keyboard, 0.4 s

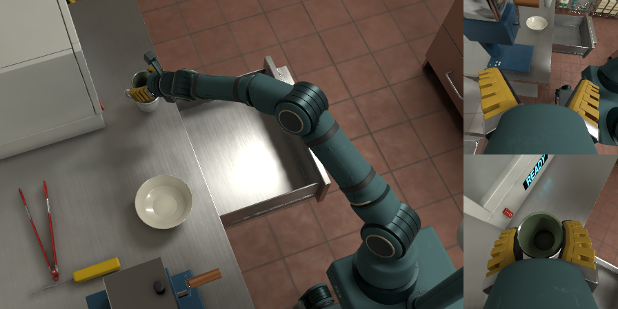R -203 1449 903, -64 65 42, 55 -1 84, 59. L 128 1266 108, -37 52 77, 92 10 38, 87. Camera 1747, 2 90 43, 100 -3 0

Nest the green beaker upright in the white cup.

R> f23 w1 x22
